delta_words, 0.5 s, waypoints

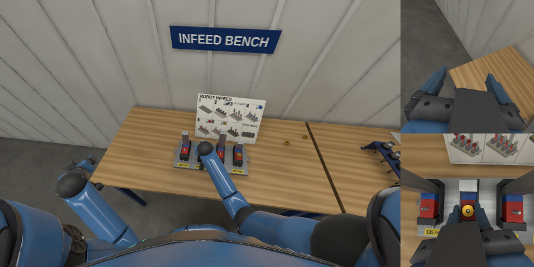R 14 766 456, -4 87 49, 100 0 7, 35. L -517 586 274, -56 60 57, 68 -5 73, 94. Base. Camera 851, 0 80 61, 100 0 0

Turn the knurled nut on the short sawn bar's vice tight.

R right 0 ccw 53 L right 0 B500500500
